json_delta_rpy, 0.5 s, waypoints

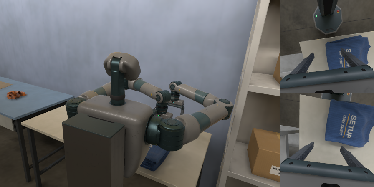R 615 -121 1059, 0 2 -100, 6 100 2, 117. L 366 -108 1058, 0 2 -100, 6 100 2, 117. Base. Camera -595 -384 1664, 87 37 -32, 41 -91 5

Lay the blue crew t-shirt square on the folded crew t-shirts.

{"right": {"position": {"x": 5.5, "y": 23.8, "z": 50.0}, "rotation": {"roll": -0.7, "pitch": 0.2, "yaw": 0.0}, "grip": 1.00}, "left": {"position": {"x": -3.6, "y": 25.2, "z": 50.6}, "rotation": {"roll": -1.0, "pitch": 0.3, "yaw": 0.0}, "grip": 1.00}}
